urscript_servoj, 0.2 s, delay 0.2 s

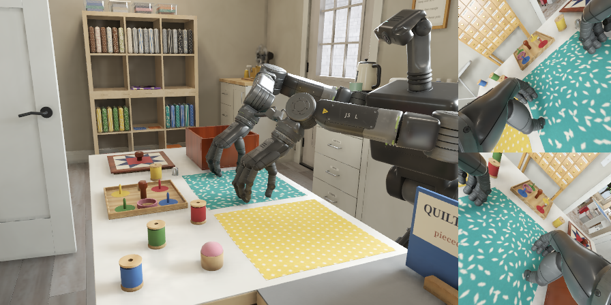R joints 129 40 -113 96 73 -63 67, 644 -197 15, 0 0 -100, 100 -9 0, 46, tips 15 16 125, 21 77 126, 4 77 125, -12 78 122, -27 80 109. L joints 110 14 -86 74 65 -70 49, 678 -11 15, 0 0 -100, -97 26 0, 46, tips 14 -16 124, 21 -77 125, 4 -77 125, -12 -78 122, -28 -80 109. Torso joints 118. Base. Camera 1148 654 328, -49 -83 -25, -86 51 0
servoj([2.2487, 0.7038, -1.9709, 1.6725, 1.2691, -1.0957, 1.1660]) # right
rq_move(133) # right
set_thumb([0.015, 0.016, 0.125]) # right
set_index([0.021, 0.077, 0.126]) # right
set_middle([0.004, 0.077, 0.125]) # right
set_ring([-0.012, 0.078, 0.122]) # right
set_little([-0.027, 0.080, 0.109]) # right
servoj([1.9120, 0.2424, -1.5016, 1.2834, 1.1375, -1.2153, 0.8481]) # left
rq_move(134) # left
set_thumb([0.014, -0.016, 0.124]) # left
set_index([0.021, -0.077, 0.125]) # left
set_middle([0.004, -0.077, 0.125]) # left
set_ring([-0.012, -0.078, 0.122]) # left
set_little([-0.028, -0.080, 0.109]) # left
set_torso([0.118])
set_base([0.000, 0.000, 0.0000])

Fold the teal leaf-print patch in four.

servoj([2.2387, 0.7011, -1.9728, 1.6665, 1.2647, -1.0898, 1.1657]) # right
rq_move(139) # right
set_thumb([0.015, 0.019, 0.125]) # right
set_index([0.021, 0.074, 0.126]) # right
set_middle([0.004, 0.075, 0.125]) # right
set_ring([-0.012, 0.076, 0.122]) # right
set_little([-0.027, 0.077, 0.109]) # right
servoj([1.9040, 0.2372, -1.5047, 1.2706, 1.1375, -1.2104, 0.8414]) # left
rq_move(138) # left
set_thumb([0.016, -0.019, 0.124]) # left
set_index([0.021, -0.075, 0.125]) # left
set_middle([0.004, -0.075, 0.125]) # left
set_ring([-0.012, -0.075, 0.122]) # left
set_little([-0.028, -0.078, 0.109]) # left
set_torso([0.117])
